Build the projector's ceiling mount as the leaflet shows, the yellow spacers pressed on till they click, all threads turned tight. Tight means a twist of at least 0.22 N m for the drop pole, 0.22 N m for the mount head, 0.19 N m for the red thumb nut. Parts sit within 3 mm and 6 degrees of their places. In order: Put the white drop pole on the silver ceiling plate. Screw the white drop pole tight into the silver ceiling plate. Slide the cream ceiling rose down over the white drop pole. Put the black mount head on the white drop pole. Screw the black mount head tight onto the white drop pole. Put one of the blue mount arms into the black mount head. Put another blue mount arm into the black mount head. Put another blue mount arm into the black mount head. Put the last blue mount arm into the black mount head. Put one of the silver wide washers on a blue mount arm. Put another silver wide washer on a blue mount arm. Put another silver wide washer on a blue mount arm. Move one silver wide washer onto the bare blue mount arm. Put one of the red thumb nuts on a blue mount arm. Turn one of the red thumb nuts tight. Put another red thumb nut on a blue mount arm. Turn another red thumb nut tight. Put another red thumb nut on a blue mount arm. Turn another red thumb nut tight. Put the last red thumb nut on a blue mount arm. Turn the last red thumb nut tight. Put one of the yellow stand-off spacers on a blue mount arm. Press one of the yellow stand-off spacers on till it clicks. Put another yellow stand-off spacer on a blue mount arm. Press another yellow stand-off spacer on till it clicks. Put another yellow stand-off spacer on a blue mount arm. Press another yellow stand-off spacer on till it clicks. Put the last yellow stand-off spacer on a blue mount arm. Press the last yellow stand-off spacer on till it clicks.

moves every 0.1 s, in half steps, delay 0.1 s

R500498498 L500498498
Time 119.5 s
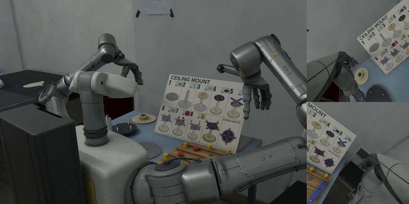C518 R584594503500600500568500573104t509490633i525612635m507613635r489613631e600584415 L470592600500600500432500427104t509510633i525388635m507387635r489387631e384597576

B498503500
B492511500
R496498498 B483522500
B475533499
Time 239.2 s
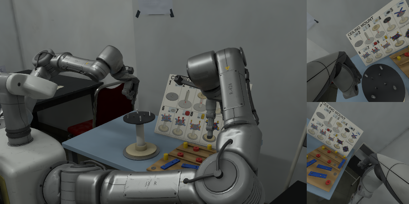C518 R547593466500600500568500573104t509490633i525612635m507613635r489613631e532581370 L474599556500600500454500411000t522452587i518448635m506453581r489456572e383557576

hold
hold
Lt499500511i498486504m500499505r500500501
Lt494514535i498456503m499486525r499497516
Lt489543544i502431491m498450540r498472543
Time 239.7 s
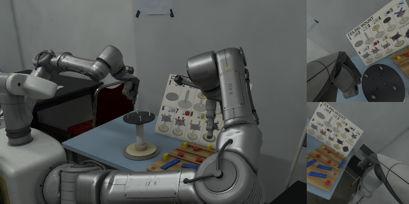C518 R547593466500600500568500573104t509490633i525612635m507613635r489613631e532581370 L474598556500600500454500411000t522452595i517439637m506452585r489456573e383557576

Lt486573523i504429475m498421528r497424543
Lt489571492i506457477m501424503r499410517
Lt495542483i506481485r502438493
Lt499516488i504494494m502482492r503476490
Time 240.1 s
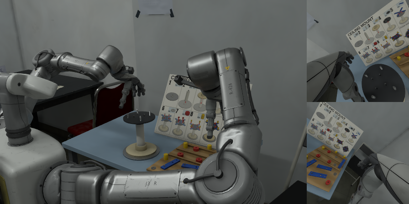C518 R547593466500600500568500573104t509490633i525612635m507613635r489613631e532581370 L474599556500600500454500411104t506531623i522362616m505367617r486373618e383557576

Lt500504495r502490493
Lr500494496
hold
L501504494t500499501i500503503m500503503r500503503e504496496
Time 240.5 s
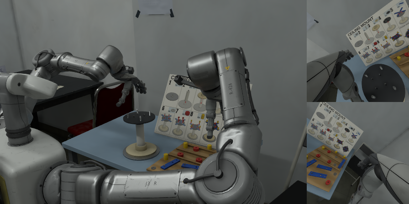C518 R547593466500600500568500573104t509490633i525612635m507613635r489613631e532581370 L474599556500600500454500411104t506539615i525358612m506357613r489358609e383557576

L512516481500504500500t500499501i500501501m500501501r500504505
L523526468500510500500t499493505i500504503m500503501
L532530459500514500500t500498501i500502502m500503502r500501501
L532528457500514498500t499497502i500503502m500502501r500501500
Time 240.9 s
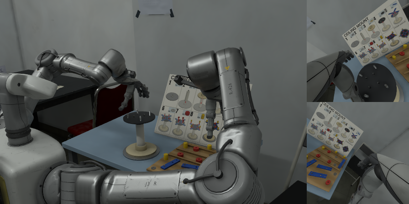C518 R547593466500600500568500573104t509490633i525612635m507613635r489613631e532581370 L479603550499600500449500414104t506535618i525361615m506361615r489361613e389558575

L525526464500510498500t500502498i501500500m500499500
L514526477500506498500t500501499i500501501m500501502
L505528488m500501502
L498530496
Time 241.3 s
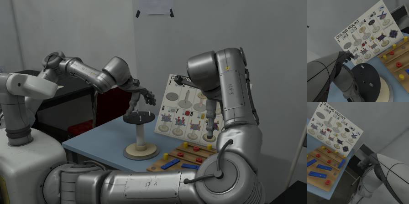C518 R547593466500600500568500573104t509490633i525612635m507613635r489613631e532581370 L483608545500600500444500417104t506536617i525362616m506361616r489362613e394560574

L498530500
L498524500t500497502i500502502m500503502r500502502
L498514500t500495505i500504504m500505504r500504504
L496504500t500496505i500504504m500505504r500504504
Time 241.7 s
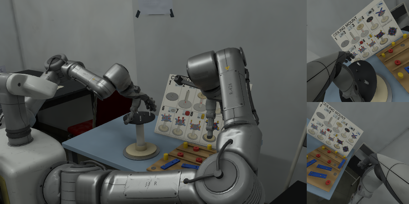C518 R547593466500600500568500573104t509490633i525612635m507613635r489613631e532581370 L483614545500600500444500417104t506534618i525364618m506364618r489363614e395563576

Lt500497504i500505504m500504504r500505504
Lt500495504i500505504m500504504r500505504
Lt501495503i500505504m500505504r500505504
Lt500499501i500505504m500505504r500504504
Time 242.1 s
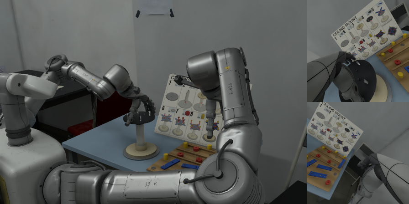C518 R547593466500600500568500573104t509490633i525612635m507613635r489613631e532581370 L483614545500600500444500417104t506530624i525370623m506370624r489370620e395564576

Lt500502498i500505504m500505504r500504504
Li500505503m500505503r500505504
Li500505504m500506504r500506504
Li500505503m500505503r500506504
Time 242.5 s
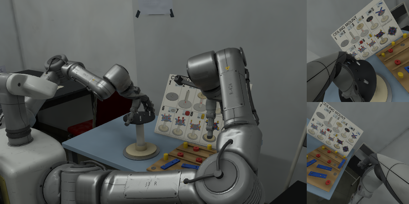C518 R547593466500600500568500573104t509490633i525612635m507613635r489613631e532581370 L483614545500600500444500417104t506531622i524377628m506376629r489375625e395564576

Li500505503m500505503r500506503
Li500502500m500505503r500506503
Lt499494504i500505502m500502500
Lt499484508i500511503m500504500r500503501
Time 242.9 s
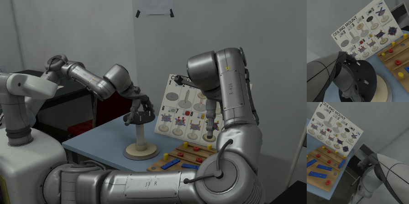C518 R547593466500600500568500573104t509490633i525612635m507613635r489613631e532581370 L483614545500600500444500417104t506531622i525380630m506381633r489382629e395564576

L496500498t498476510i499516505m500508500r500505501
Lt498479508i499516504m500509501r500506502
L496500498500504500500t498478508i499517505m500510502
L496500498500514500500t498477508
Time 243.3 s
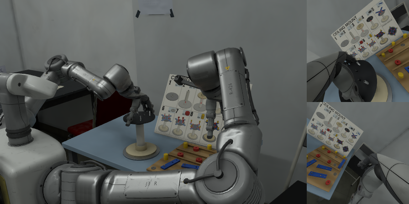C518 R547593466500600500568500573104t509490633i525612635m507613635r489613631e532581370 L483614545500600500444500417104t507527626i525383631m506383632r489383629e395564576

L496500498500524500500t497477508r500506502
L494502497500532500500t497477508
L494502497500538500500t497478507e471514515
L494502497500540500500t497478507
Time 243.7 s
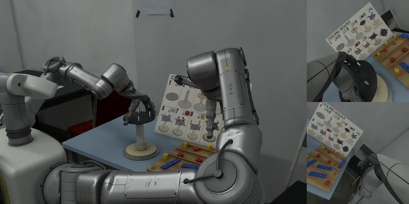C518 R547593466500600500568500573104t509490633i525612635m507613635r489613631e532581370 L483614545500600500430500429104t507527626i525383632m506383632r488383630e392566578

L494502497500540498500t497478507r501506502
L492502497500540498500t497479507
L492500497500540500500t497479507i498516504r501507502
L494502497498540500500t496480507
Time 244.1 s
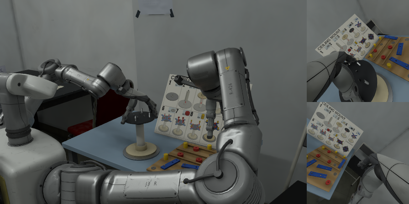C518 R547593466500600500568500573104t509490633i525612635m507613635r489613631e532581370 L483614544500600501411500454104t507526626i526383632m507383632r489383630e384569581

L492502499498540500500t496480507m500509501
L492502499500540500500t496480507
L492502499500540500500t496479507
L490502499498540500500t496479507i498515504
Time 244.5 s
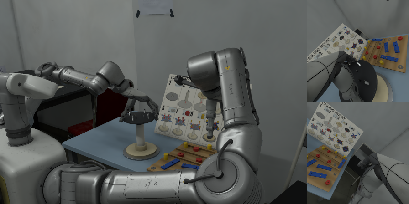C518 R547593466500600500568500573104t509490633i525612635m507613635r489613631e532581370 L482614544500600501402500478104t507527625i525383632m507384632r489384630e381572583

L490502501498540500500t496480507m500509502
L492502501500540500500t496480507
L492502501500538500500t496481507e490510505
L492502503500540500500t496481507
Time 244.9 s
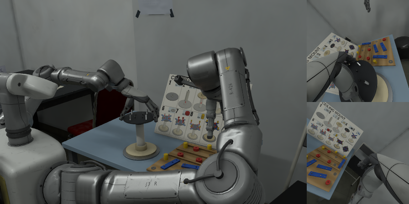C518 R547593466500600500568500573104t509490633i525612635m507613635r489613631e532581370 L482614544500600501400500506104t507527625i525383632m507384633r489384630e377575585

L490502503498540500500t496480507
L490502503498540500500t496480507
L492502505500538500500t496481507
L492502505500538500500t495481506
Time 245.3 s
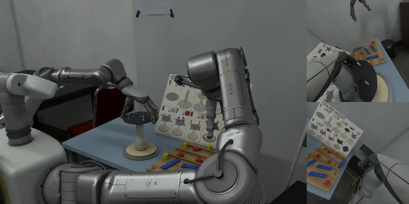C518 R547593466500600500568500573104t509490633i525612635m507613635r489613631e532581370 L481614543500600500406500534104t507527626i525383632m507384633r489384630e376578586

L492502505500540500500t495481506
L492502505498540500500t495482506r501507502
L492502505500538500500t495483506m500510501
L493502507500532500500t495483506r501508502
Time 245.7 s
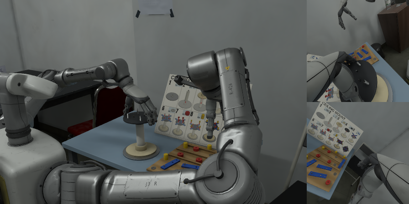C518 R547593466500600500568500573104t509490633i525612635m507613635r489613631e532581370 L480614544501600500419500559104t507526626i525383632m507384633r489384630e379581586

L493502505500524500500t495483506
Lt495483506
Lt495483506
Lt495483506i497516504
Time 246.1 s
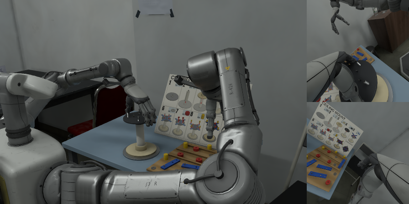C518 R547593466500600500568500573104t509490633i525612635m507613635r489613631e532581370 L480614544501600500428500570104t507528625i525383632m507384633r489384630e382584587

Lt495483506
Lt495483506
Lt495484506
Lt495484506
Lt495484506
L495502506500504502500t495483506i498515504
L498504504500512500500t495484506
L498504504498522500500t495484506e520508498
L496502504498530500500t495484506m500509502
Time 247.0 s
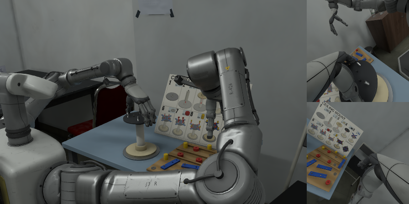C518 R547593466500600500568500573104t509490633i525612635m507613635r489613631e532581370 L480614544501600501433500574104t507528625i525384632m507385633r489385630e383584587

L497502506500536500500t495483506
L495504506500538500500t495483506i497513503r501506501
L495504506500536500500t495483506
L497504506500536500500t495484506
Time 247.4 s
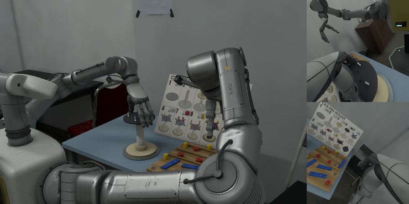C518 R547593466500600500568500573104t509490633i525612635m507613635r489613631e532581370 L479614544501600500453500588104t507528625i525384632m507385634r489385630e388587586

L497504506500534502500t495484506i498514504
L498498500500492500500t495484506r501505501
Lt495483506
Lt495483506
